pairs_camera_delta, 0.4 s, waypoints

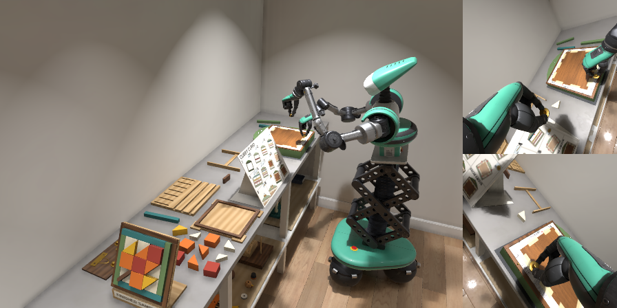R 467 -128 2465, 1 90 43, -100 -1 5, 1, tips 15 35 124, 16 58 126, 6 44 65, -10 42 58, -22 41 52. L 340 -230 2184, 0 90 43, 52 37 -77, 2, tips 15 -34 125, 16 -58 126, 6 -45 63, -10 -43 56, -22 -42 51. Base. Camera 1089, 0 -90 -43

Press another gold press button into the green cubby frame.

R: position x=-8 y=+44 z=-4 rotation rx=-0.3 ry=-1.3 rz=+0.0 grip=-1 thumb thumb_x=+1 thumb_y=+9 thumb_z=-2 index index_x=+1 index_y=-10 index_z=-3 middle middle_x=+0 middle_y=+1 middle_z=-1 ring ring_x=-1 ring_y=+1 ring_z=-2 little little_x=+0 little_y=+1 little_z=-1 | L: position x=+0 y=+0 z=+0 grip=-2 thumb thumb_x=+2 thumb_y=-13 thumb_z=-5 index index_x=+2 index_y=+13 index_z=-5 middle middle_x=+0 middle_y=+0 middle_z=+0 ring ring_x=+0 ring_y=+0 ring_z=+0 little little_x=+1 little_y=+1 little_z=+1 | base forward=+0 left=+0 turn_left=+0.0
